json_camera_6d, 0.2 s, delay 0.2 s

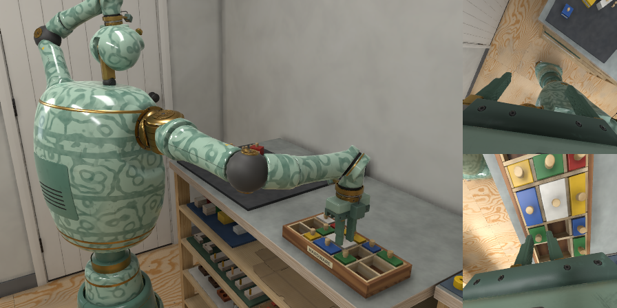R 296 221 1093, 1 94 33, 87 -17 47, 26. L -404 -345 1516, 7 91 41, 78 21 -60, 110. Base. Camera 680, -1 -94 -34
{"right": {"position": [0.296, 0.221, 1.093], "rotation": [-0.496, -0.287, 0.819, 0.868, -0.171, 0.466], "gripper": 0.026}, "left": {"position": [-0.404, -0.345, 1.516], "rotation": [0.627, -0.364, 0.689, 0.776, 0.208, -0.596], "gripper": 0.110}, "base": [0.000, 0.000, 0.000]}

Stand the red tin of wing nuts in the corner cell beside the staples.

{"right": {"position": [0.296, 0.220, 1.095], "rotation": [-0.497, -0.285, 0.820, 0.868, -0.171, 0.466], "gripper": 0.026}, "left": {"position": [-0.403, -0.345, 1.519], "rotation": [0.627, -0.362, 0.690, 0.776, 0.207, -0.596], "gripper": 0.110}, "base": [0.038, 0.037, -0.002]}
